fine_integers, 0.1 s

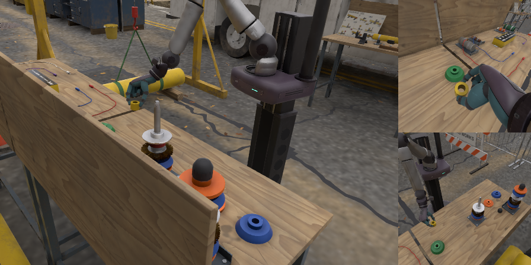R 558 -194 120, 37 33 -87, 67 -74 0, 19, tips 15 22 124, 21 67 125, 6 44 64, -10 41 57, -22 41 52. Base. Camera 1011 939 653, -50 -72 -48, -84 54 6
55757,-19401,12038,-26748,-10402,-7186,1860,1525,2191,12403,2088,6680,12539,616,4423,6354,-984,4117,5684,-2175,4134,5167,0,0,0

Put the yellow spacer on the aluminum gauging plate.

56992,-13452,16166,-26173,-11376,-7022,342,2143,5001,11594,1994,4094,11552,616,4498,6302,-1066,4191,5622,-2164,4201,5105,-19,-10,0
